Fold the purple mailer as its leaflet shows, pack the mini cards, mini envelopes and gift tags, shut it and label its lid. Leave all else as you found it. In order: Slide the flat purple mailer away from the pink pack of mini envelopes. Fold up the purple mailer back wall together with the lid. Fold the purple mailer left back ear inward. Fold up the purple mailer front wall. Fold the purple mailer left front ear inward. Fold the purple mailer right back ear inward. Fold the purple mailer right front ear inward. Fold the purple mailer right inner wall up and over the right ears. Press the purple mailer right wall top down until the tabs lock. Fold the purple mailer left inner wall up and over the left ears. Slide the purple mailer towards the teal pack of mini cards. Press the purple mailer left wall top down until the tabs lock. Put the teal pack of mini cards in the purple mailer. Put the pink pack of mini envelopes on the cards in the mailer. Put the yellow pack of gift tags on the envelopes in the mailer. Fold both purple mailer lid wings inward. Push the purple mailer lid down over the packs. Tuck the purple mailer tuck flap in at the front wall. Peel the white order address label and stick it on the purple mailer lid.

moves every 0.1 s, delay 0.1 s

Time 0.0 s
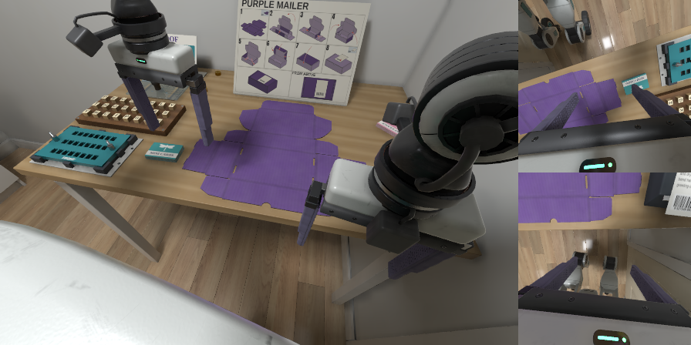C551 R531586279500600500593500464128e578474241 L454575339500600500407500536128e395495295 E521550

hold
B497500503
B488500511
B476500523
L498499498 B464499534
B454498543
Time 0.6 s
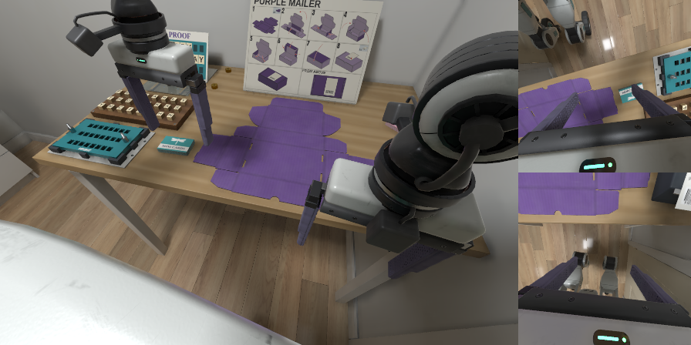C551 R531586279500600500593500464128e579474242 L454575339500600500407500536128e396495298 E521550

B446497550
R499500500 B440497556
L499499499 B437497560
B436496562
B437496561
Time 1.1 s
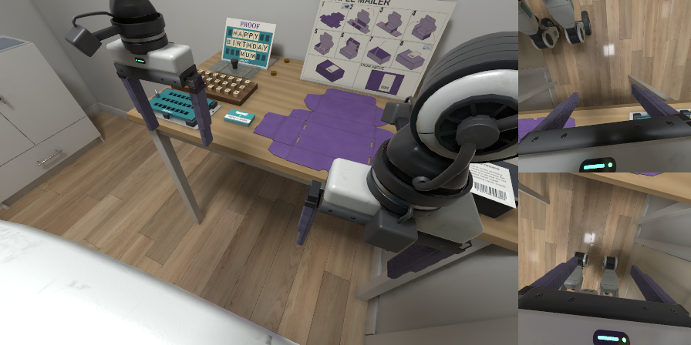C551 R531586279500600500593500464128e580474243 L454575339500600500407500536128e398495301 E521550

B440497557
B445497552
B453498545
R501500500 B462498537
L502501501 B473499526
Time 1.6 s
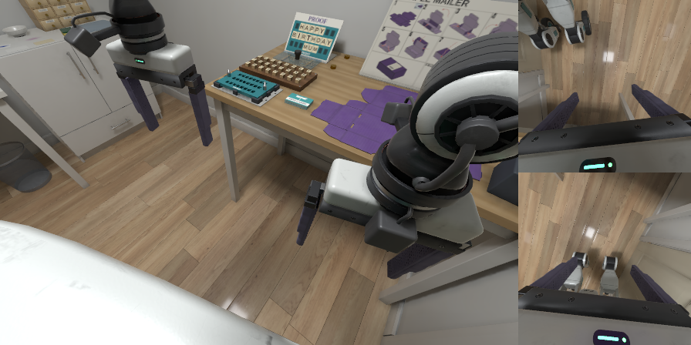C550 R531586279500600500593500464128e579474243 L454575339500600500407500536128e396495299 E521550

B485500515
R502501501 B497500507
L501501502 B510500510
B523501522
R499500501 B535501537
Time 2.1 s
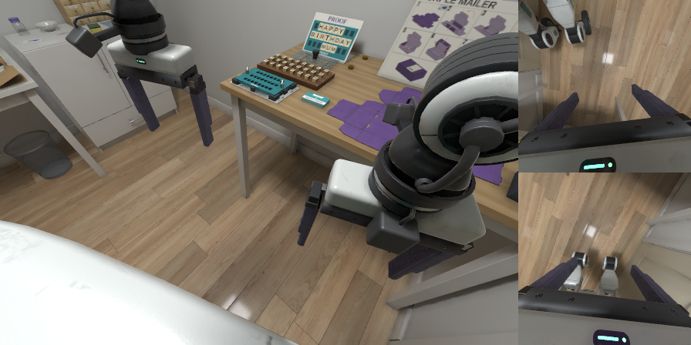C550 R531586279500600500593500464128e578474240 L454575340500600501407500536128e394495295 E521550

L499501501 B546502549
B554503557
B559504563
L499501501 B562504566
B562504566
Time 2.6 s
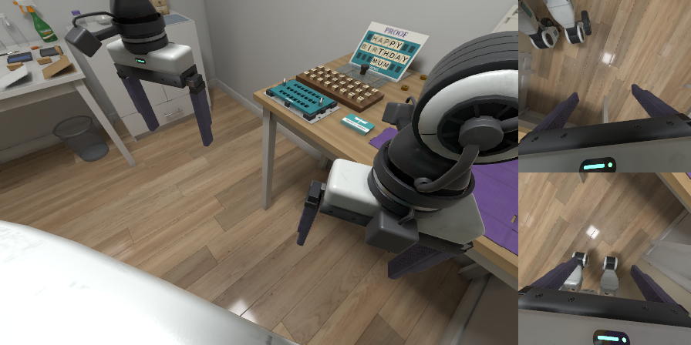C551 R531586279500600500593500464128e578474236 L454575339500600500407500536128e395495295 E521550

B558503562
B552503556
B544502547
B533501536
B520501523
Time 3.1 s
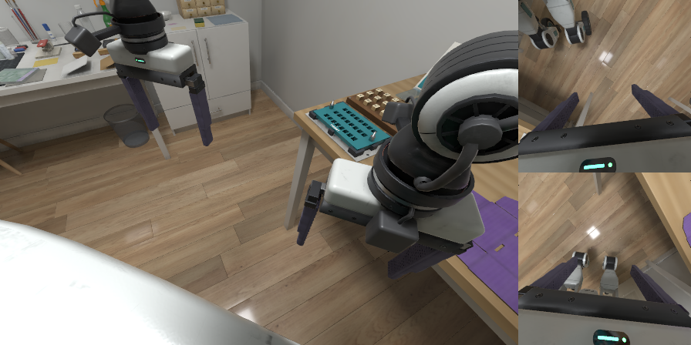C551 R531586279500600500593500464128e578474238 L454575339500600500407500536128e395495294 E521550

B509501508
R500499499 L501499499 B507500493
B516499479
R502501501 B530499466
B543498453
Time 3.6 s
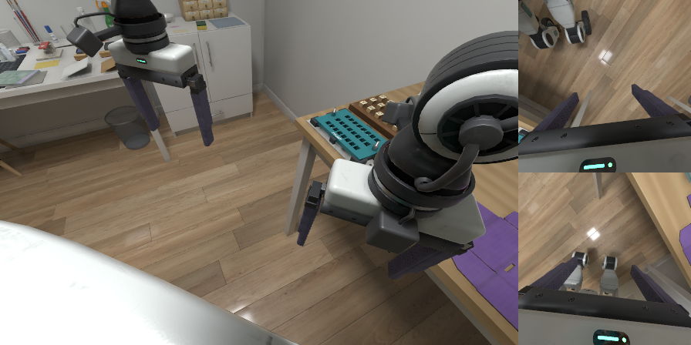C550 R531586279500600500593500464128e578474242 L454575340500600500407500536128e393495293 E521550

R501501501 L501501502 B553497443
L502500500 B559497435
L502500500 B563496431
B563496429
R501500500 B562496431
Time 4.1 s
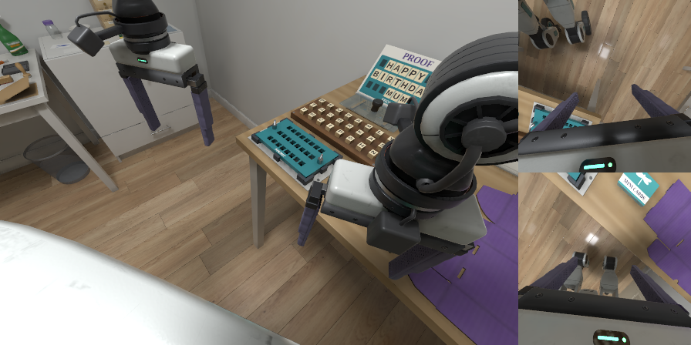C551 R531586279500600500593500464128e577474240 L455575339500600500407500536128e392494290 E521550

B557497436
B550497444
B541498454
B530499466
B518499479
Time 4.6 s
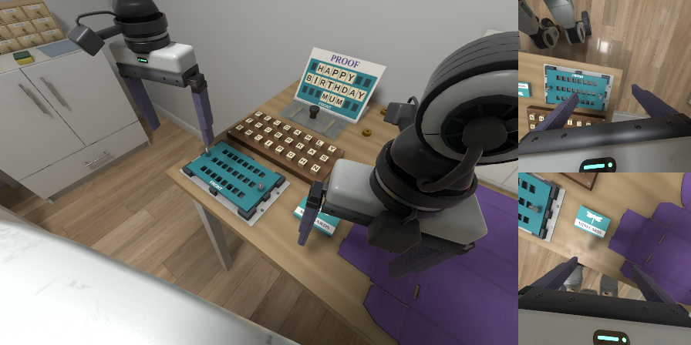C551 R531586279500600500593500464128e578474241 L454575339500600500407500536128e393494293 E521550

R498499499 L498500499 B505500491
L498499498 B495500490
B486500478
B479501462
L502500500 B472502450
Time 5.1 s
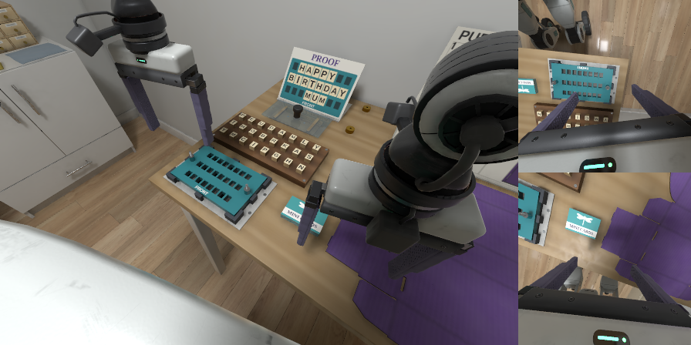C551 R531586279500600500593500464128e579474244 L454575339500600500407500536128e394495295 E521550

B467502440
R500500499 B464502433
R501500499 L501499500 B462502428
B461503427
B462503430
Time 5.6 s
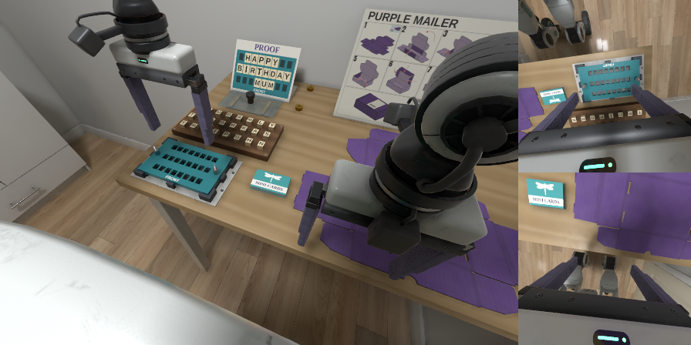C551 R531586279500600500593500464128e578474246 L455575340500600500407500536128e393494295 E521550

B465502436
B469502444
B475501455
L499501500 B482501468
L499501500 B491500482
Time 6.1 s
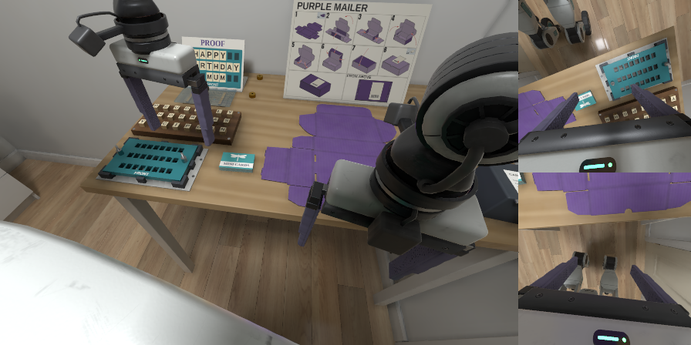C550 R531586279500600500593500464128e579474244 L455575340500600500407500536128e395494296 E521550

hold
R499500502 L499500501
hold
hold
hold
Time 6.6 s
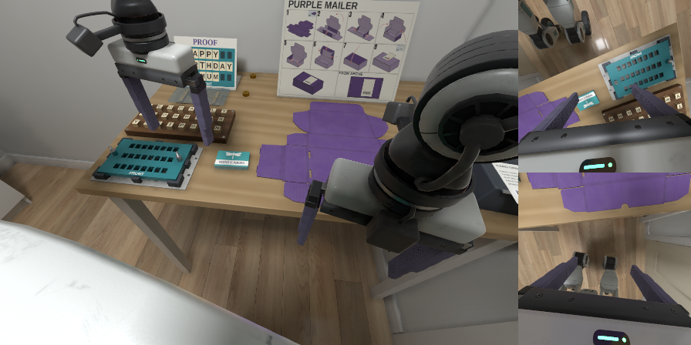C551 R531586279500600500593500464128e579474241 L454575339500600500407500536128e395495295 E521550

hold
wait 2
L500500503501501500500
L499499507503501499500
L498498513505502499500
L497497518507504499500
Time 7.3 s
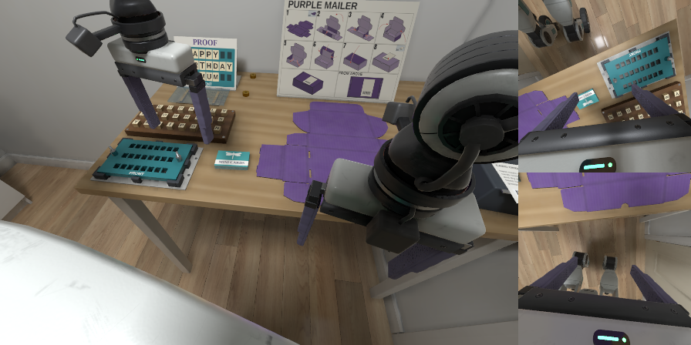C551 R531586279500600500593500464128e578474241 L454575341501600503407500537128e394495295 E521550

L497495524510505499500e496499496
L495492529513506499500e495498494
L494489534515508499500e494500493
L493487538516509500500e493501493
L492483542518510500500e492502493
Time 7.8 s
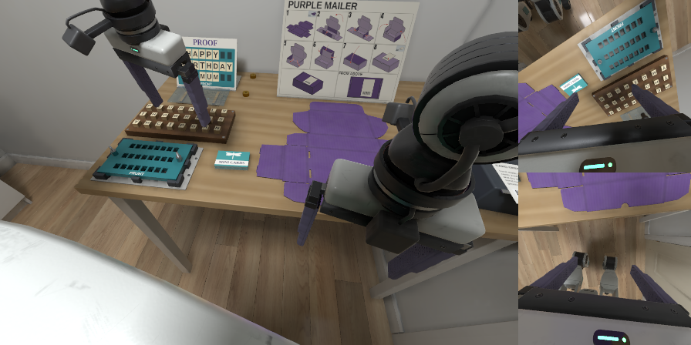C551 R531586279500600500593500464128e579474242 L451571357504597524412492547128e392495293 E521550

L491478545521512501500e491502492
L489472547523513503500e490503491
L487466547525514505500e489503490
L486461547526515507500e488504489
L484455545528515509500e488506489
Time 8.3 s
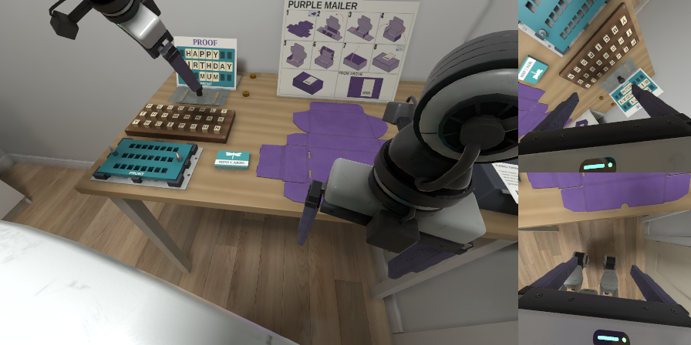C551 R531586279500600500593500464128e578474241 L445556382510580560427465559128e387496289 E521550

L482449542529515511500e486508488
L480445538530515513500e485509487
L478442532531514514500e484512486
L475440525532513515500e482516484
L471442518531511515500e481520484
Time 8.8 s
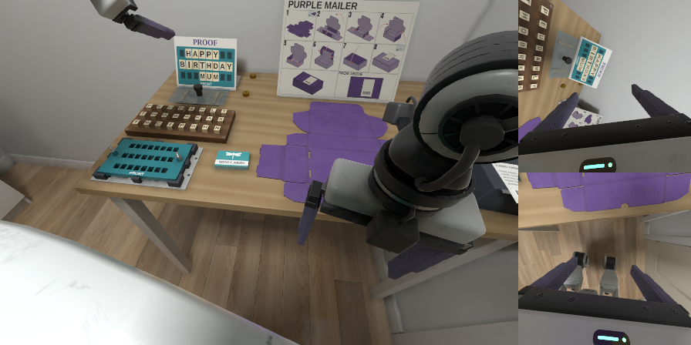C551 R531586279500600500593500464128e579474241 L435527402518540590456421543128e379501282 E521550

L470450511528508513500e481524486
L472461505524506511500e483528489
L477471502521506508500e485531492
L483478500519506506500e488533497
L489483498517506506500e490534499
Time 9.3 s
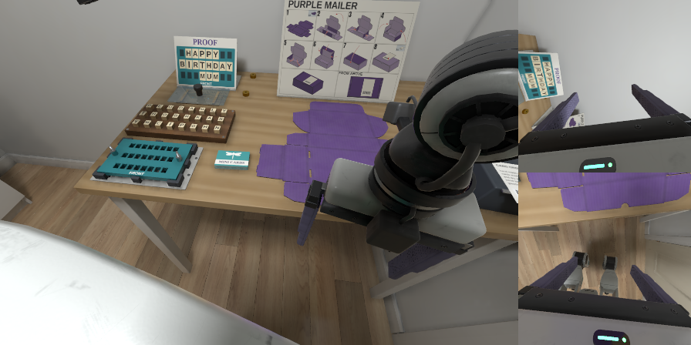C551 R531586279500600500593500464128e579474241 L420504406527500596480402506128e370513275 E521550

L498488497516507507500e493534502
L508492496516509508500
L519496495516510509500
L529497494516511510500
L539498492516512512500
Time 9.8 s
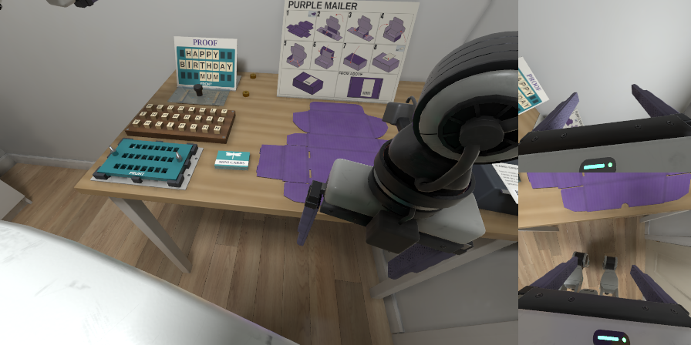C551 R531586279500600500593500464128e579474242 L424500404544477587493403478128e367530276 E521550

L547501490516513514500
L554503487517515515500e512519524
L560507484517515518500e514511525
L562512482518515521500e515507524
L564519480518515523500e517503525
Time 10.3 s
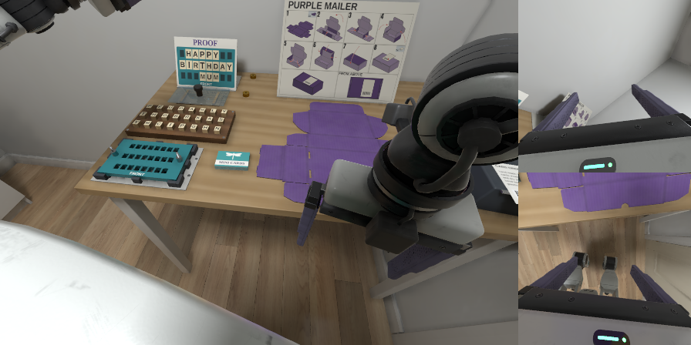C551 R531586279500600500593500464128e578474242 L453502397573471562511415448128e373541288 E521550

L562526479519515526500e518497525
L558533479519515529500e518493523
L551540480519514531500e518492521
L543546482519514532500e518488520
Re500499500 L533549485518514533500e518483518
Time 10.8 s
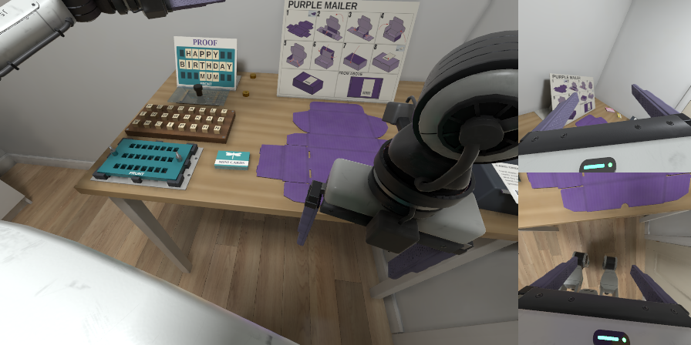C551 R531586279500600500593500464128e578474242 L484519386595500532528452417128e383540301 E521550

L521549489517513534500e518479515
L510547494517511534500e517479514
L499543499516510534500e517477512
L488539503514509534500e516475509
L478534507513507533500e514475506
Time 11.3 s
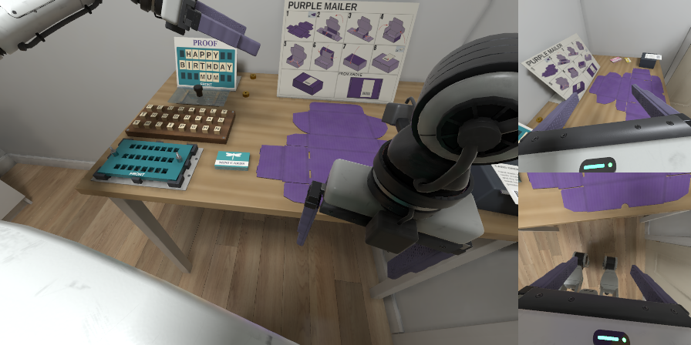C551 R531586279500600500593500464128e578474242 L491545382584551519523499403128e392530309 E521550

L471525511512506532500e513475503
L464517513511504531500e513476503
L460510514510503530500e512476501
L457503515509501528500e511475499
L456496514508500526500e509477497
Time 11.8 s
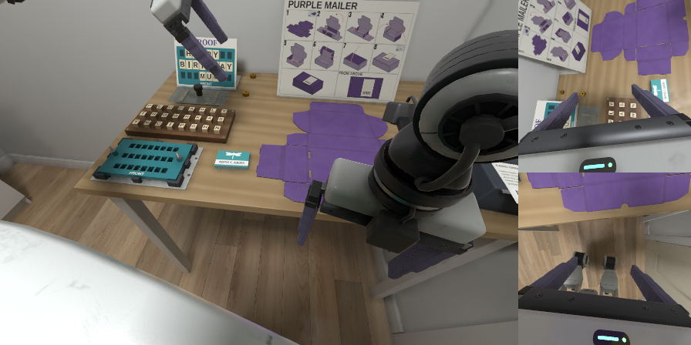C551 R531586279500600500593500464128e578474241 L473555389545585528506529404128e399516311 E521550

L457491512507499524500e508480497
L459487511506498521500e508482497
L461485509505497519500e507484496
L465484507504497517500e506485496
L469485505504497514500e504487496
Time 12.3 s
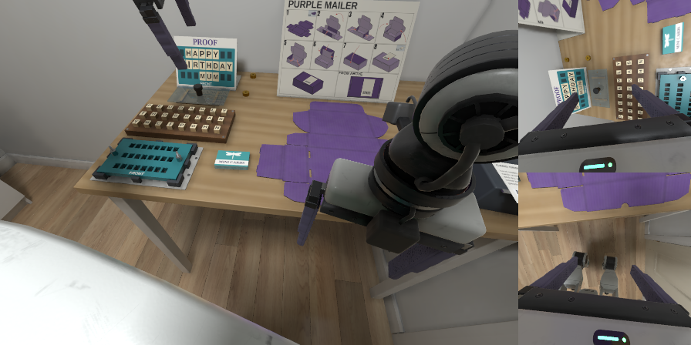C551 R531586279500600500593500464128e578474241 L450548395507592539494539408128e403506309 E521550

L474486504503497512500
L480488503502498509500
L486491501502498506500
L491495500501499504500
L496498500
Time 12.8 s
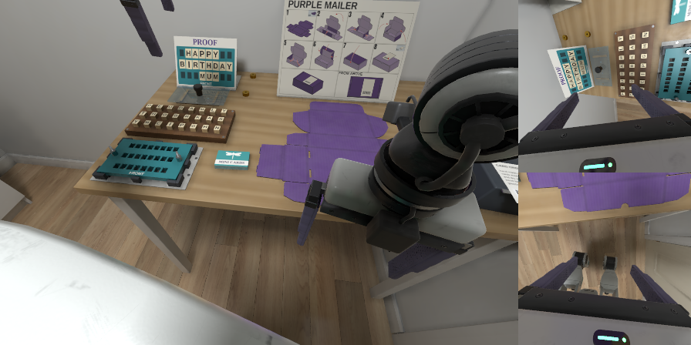C551 R531586279500600500593500464128e578474241 L438542396490590543491543410128e404501307 E521550

hold
hold
hold
R500501500 L500501500
R500506500e500506500 L500506500e501504500
R500514500e500514500 L500514500e501512500
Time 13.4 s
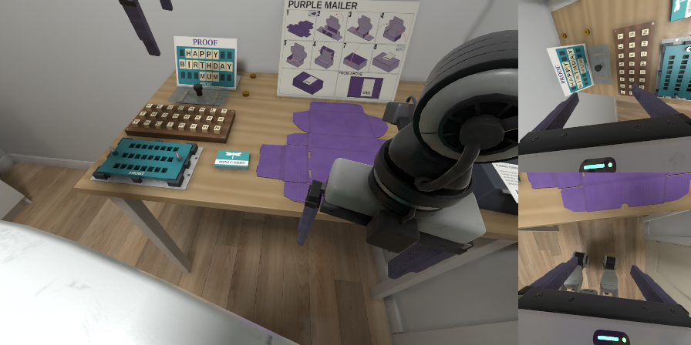C551 R531586279500600500593500464128e578474241 L438542396489590543490542410128e405500307 E521550

R500521500e500520501 L500521501e500520500
R500526500e499522503 L500526501e498523500
R500525500e499522502 L500524500e499522500
R500522500e500521501 L500522500e500522500
R500520500e500521500 L500520500e500521500
